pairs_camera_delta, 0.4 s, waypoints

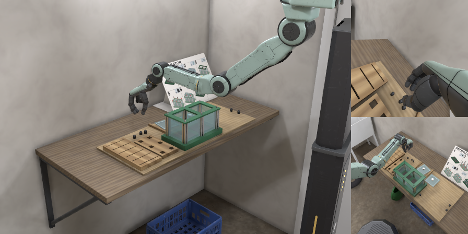R -184 -30 2210, 2 92 40, -89 -17 43, 23, tips 20 35 149, 31 77 150, 8 78 150, -13 48 80. Base. Camera 1913, 0 -91 -41

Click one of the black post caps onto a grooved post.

position x=-27 y=+35 z=+14 rotation rx=+1.1 ry=+10.6 rz=+5.9 thumb thumb_x=+0 thumb_y=+0 thumb_z=+0 index index_x=+0 index_y=+0 index_z=+0 middle middle_x=+0 middle_y=+0 middle_z=+0 ring ring_x=+0 ring_y=+0 ring_z=+0 | base forward=+0 left=+0 turn_left=+0.0
